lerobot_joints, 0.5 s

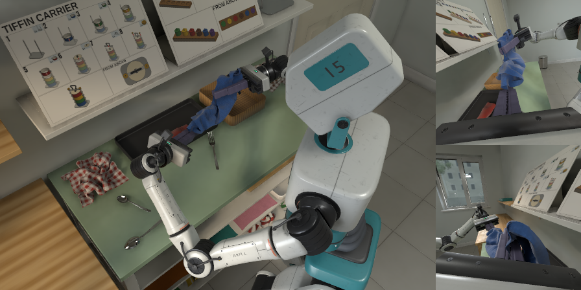R joints 62 77 -50 134 86 -19 -159, 469 -110 1130, 61 79 -10, 76 -62 -22, 3. L joints 53 22 -24 88 -75 85 -53, 493 5 1050, -9 -95 -30, -99 12 -10, 2. Torso joints 289. Base. Camera 51 764 1942, 29 -61 -74, -90 -43 0
{"right_j1.pos": 62.0, "right_j2.pos": 77.5, "right_j3.pos": -49.7, "right_j4.pos": 134.1, "right_j5.pos": 85.8, "right_j6.pos": -19.3, "right_j7.pos": -158.6, "right_grip.pos": 2, "left_j1.pos": 52.9, "left_j2.pos": 22.0, "left_j3.pos": -23.7, "left_j4.pos": 88.0, "left_j5.pos": -74.7, "left_j6.pos": 84.5, "left_j7.pos": -53.0, "left_grip.pos": 1, "t1.pos": 289.4, "forward.pos": 0.0, "left.pos": 0.0, "turn_left.pos": 0.0}

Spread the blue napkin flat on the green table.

{"right_j1.pos": 55.9, "right_j2.pos": 82.4, "right_j3.pos": -51.8, "right_j4.pos": 135.3, "right_j5.pos": 94.0, "right_j6.pos": -12.1, "right_j7.pos": -165.1, "right_grip.pos": 0, "left_j1.pos": 60.6, "left_j2.pos": 23.5, "left_j3.pos": -22.1, "left_j4.pos": 83.8, "left_j5.pos": -71.1, "left_j6.pos": 88.7, "left_j7.pos": -49.8, "left_grip.pos": 2, "t1.pos": 289.5, "forward.pos": 0.0, "left.pos": 0.0, "turn_left.pos": 0.0}
